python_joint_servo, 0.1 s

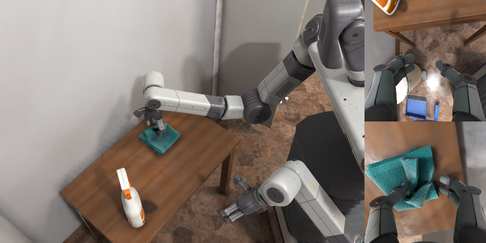R joints 54 -1 1 84 2 -104 63, 725 -309 480, 7 5 -100, 46 -89 -1, 59, tips 0 -39 146, 12 37 147, -12 37 147. L joints 17 22 -44 144 -7 -93 86, 494 104 570, 46 -18 -87, -72 -65 -25, 42, tips 0 30 145, 12 -29 147, -12 -29 147. Torso joints 17. Camera 646 531 1567, -2 -62 -78, -100 8 -3
right.servo_j([0.948, -0.016, 0.012, 1.464, 0.035, -1.823, 1.099])
right.gripper.move(0.059)
right.move_thumb(0.000, -0.039, 0.146)
right.move_index(0.012, 0.037, 0.147)
right.move_middle(-0.012, 0.037, 0.147)
left.servo_j([0.299, 0.385, -0.774, 2.512, -0.129, -1.622, 1.509])
left.gripper.move(0.042)
left.move_thumb(0.000, 0.030, 0.145)
left.move_index(0.012, -0.029, 0.147)
left.move_middle(-0.012, -0.029, 0.147)
torso.move(0.017)

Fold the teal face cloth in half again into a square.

right.servo_j([0.933, -0.028, 0.031, 1.487, 0.047, -1.824, 1.107])
right.gripper.move(0.050)
right.move_thumb(0.000, -0.035, 0.145)
right.move_index(0.012, 0.033, 0.147)
right.move_middle(-0.012, 0.033, 0.147)
left.move_middle(-0.012, -0.029, 0.146)
